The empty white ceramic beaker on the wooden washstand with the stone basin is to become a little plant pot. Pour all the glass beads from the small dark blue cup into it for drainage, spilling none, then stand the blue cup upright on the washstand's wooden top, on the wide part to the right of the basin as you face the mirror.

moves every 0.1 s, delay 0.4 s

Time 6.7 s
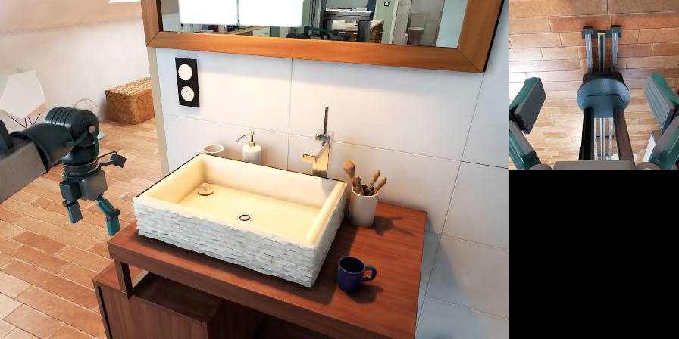C526 R414619417500600500590500457096e405566393

hold
B504500500
B515500500
B530500500
B544500500
B555500500
B561500500
B563500500
B561500500
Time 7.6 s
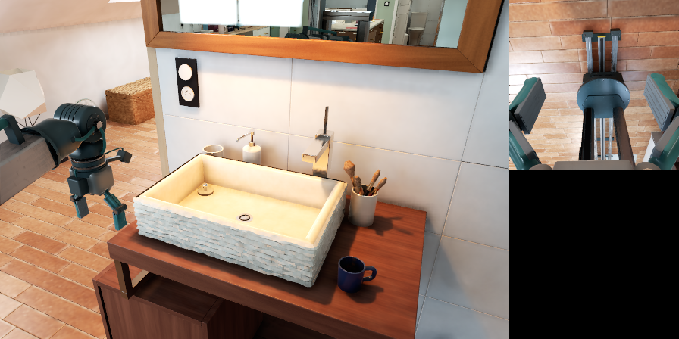C526 R418619426500600500590500457096e409566403

B555500501
B545500501
B532500500
B517500500
hold
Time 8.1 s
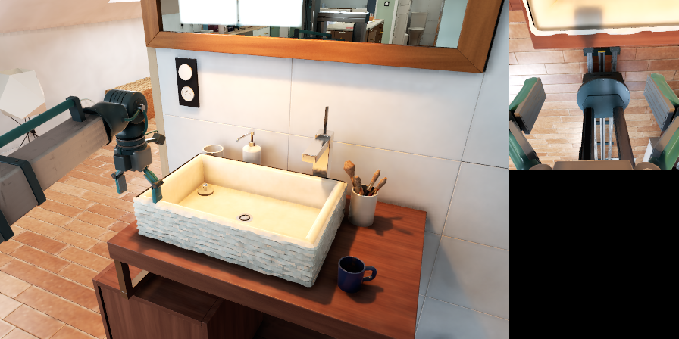C526 R432619454500600500591500457096e422566431

hold
hold
hold
hold
hold
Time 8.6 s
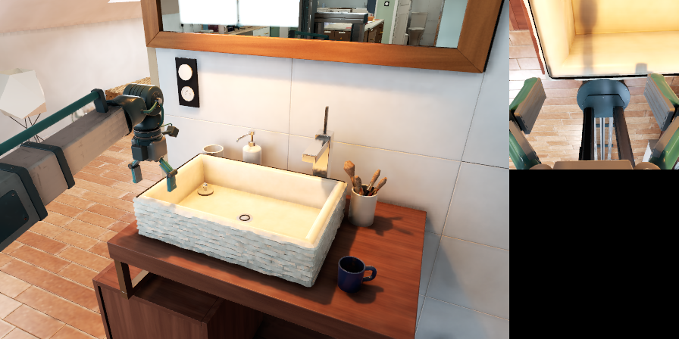C526 R435619462500600500591500458096e426566439

R508496496
R517492492500499500500
R530487486501496501500
R539484483503492501500
R547484480505487502500
R551484478506483502500
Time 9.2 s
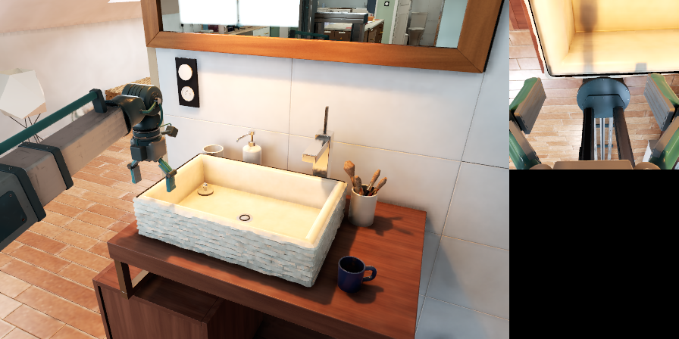C526 R436619461500600500591500458096e428565438

R552486477507480502500
R552488478508479502500
R552490478508479502500
R552492478508479503500
R552494478507478502500
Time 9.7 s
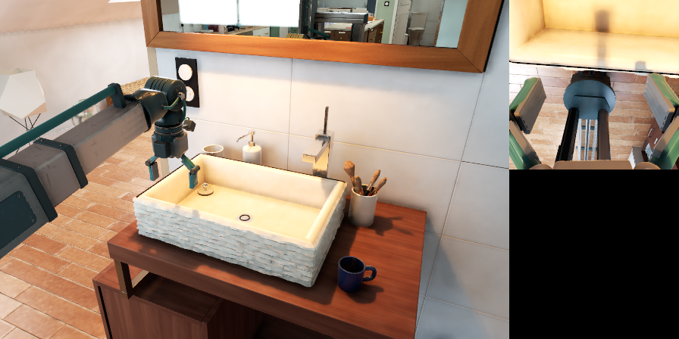C526 R454612453497600506596504473096e446559428

R552497478507478502500
R552499479507478502500
R552500479508479503500
R552502479508479503500
R552503478508479503500
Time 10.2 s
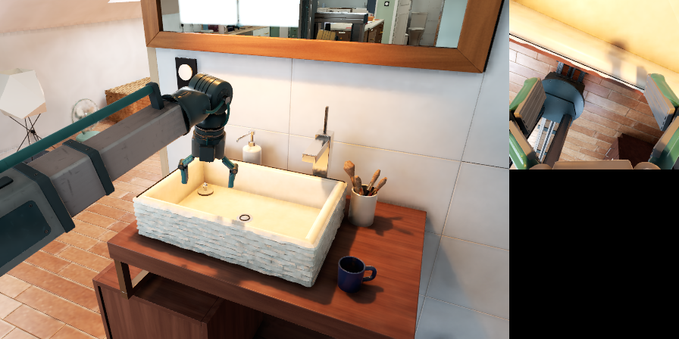C526 R476608444490598515599510506096e469557415

R552505478508478502500
R552507478507478502500
R551508479508478502500
R551510479507478503500
R551511479508479503500
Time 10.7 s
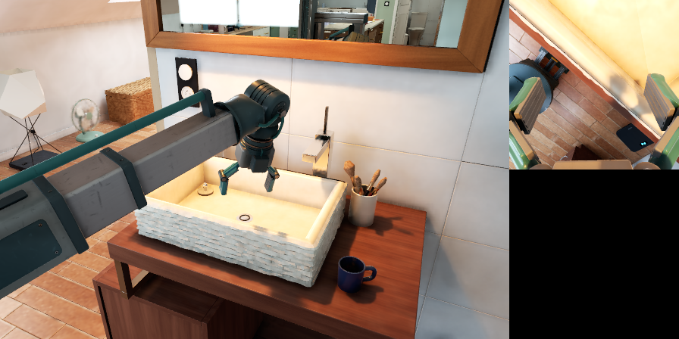C526 R499609434479595522592511538096e494559405

R551513479507479503500
R551514480508479502500
R550516480508478502500
R551519479508479502500
R552521479507480502500
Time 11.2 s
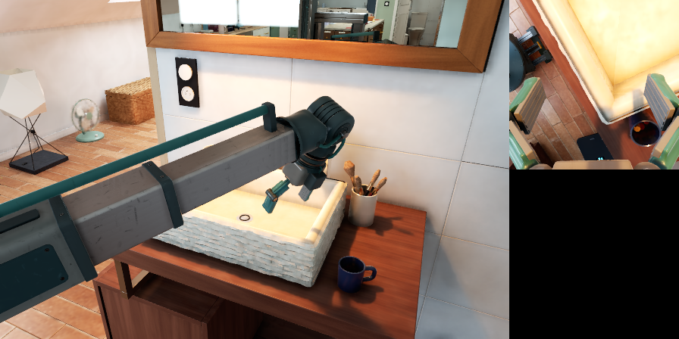C526 R521613425468592524574509566096e521564397

R554524479505483502500
R554527479504488501500
R549529481502493501500
R542531483
R529528489
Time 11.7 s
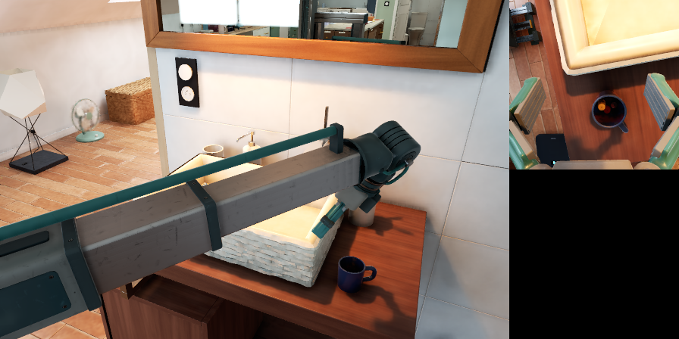C526 R543620416457588523550502586096e547573392

R518525493
R508515497
R503507499
hold
hold
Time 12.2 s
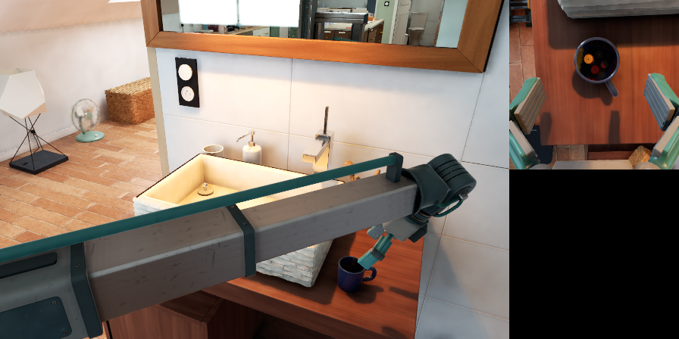C526 R561633409454586521542500591096e565585387

hold
R494509504500500500492
R489518508
R483528511
R481533511500500499500
R482533510
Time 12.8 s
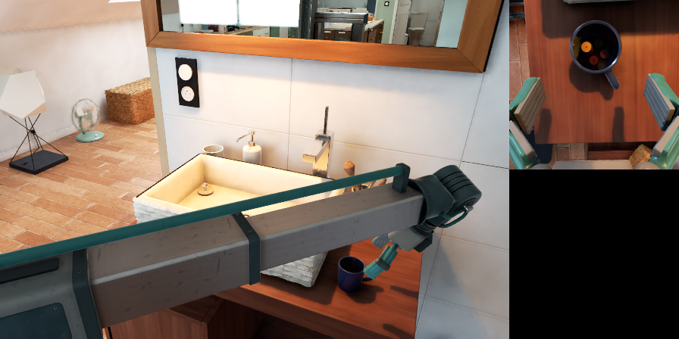C526 R563635409454586521543500591096e565587387

R484531508
R488523506
R492515504
R495508502
hold
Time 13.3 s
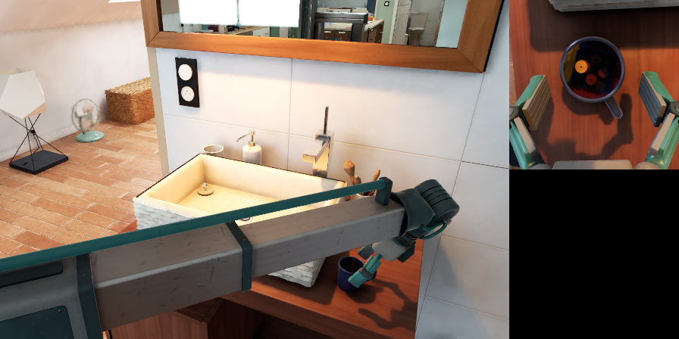C526 R556648413455587521542500591088e558598391

hold
R500500500500500500460
R500500500500500500460
R500500500500500500460
R500500500500500500461
